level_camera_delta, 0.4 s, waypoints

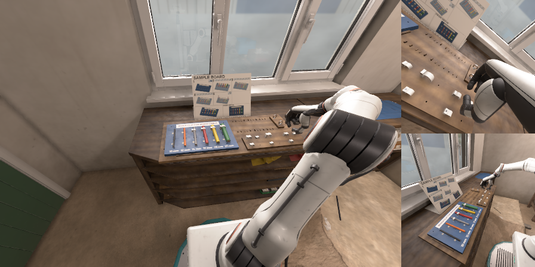R 525 503 594, -1 100 0, -13 0 99, 7, tips 24 46 155, 25 87 157, 9 62 105, -14 57 94, -30 55 84. Base. Head -7 42. Camera 578, 0 67 74, 100 0 0

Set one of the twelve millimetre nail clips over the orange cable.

R532515499499500499499t500500500i499499500m500500500l500500500 B500500500 E500500
